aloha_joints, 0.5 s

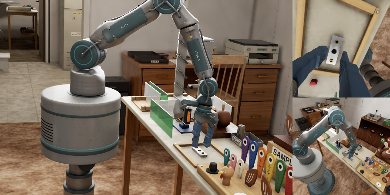R joints 54 48 108 -7 30 -117, 315 -409 40, -10 4 -99, -93 35 11, 36. Torso joints 204. Base. Camera -861 -1468 658, 62 74 -26, 78 -63 7
[0.935, 0.834, 1.881, -0.115, 0.520, -2.042, 0.40, 0.204, 0.000, 0.000, 0.000]

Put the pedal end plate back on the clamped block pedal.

[0.933, 0.886, 1.859, -0.122, 0.490, -2.032, 0.40, 0.204, 0.000, 0.000, 0.000]
